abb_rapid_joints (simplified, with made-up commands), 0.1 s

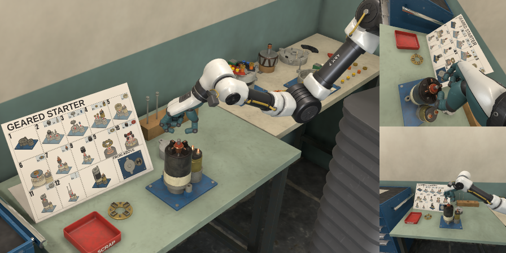R joints 24 13 94 -4 -85 27, 539 -360 213, 0 0 -100, 87 -50 0, 18, tips 16 23 106, 17 68 107, 6 44 73, -10 41 65, -21 39 59. Torso joints 449. Base. Camera 1203 754 1107, -44 -70 -56, -86 50 5
MoveAbsJ [23.5,13.4,94.3,-4.3,-85.2,27.4], v10, fine, tool0;
g_MoveTo 17.8;
Set_thumb [16.2,23.2,105.9];
Set_index [17.2,68.3,106.7];
Set_middle [6.1,43.8,72.6];
Set_ring [-9.7,40.6,65.1];
Set_little [-21.4,39.1,58.7];
Set_torso [448.9];
Set_base [0.0,0.0,0.0];

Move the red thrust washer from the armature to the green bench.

MoveAbsJ [22.9,12.9,93.2,-4.8,-83.4,27.6], v80, fine, tool0;
g_MoveTo 16.5;
Set_thumb [16.2,23.1,105.7];
Set_index [17.1,68.7,106.8];
Set_middle [6.0,43.7,73.5];
Set_little [-21.1,39.0,58.6];
Set_base [-0.1,0.1,0.0];
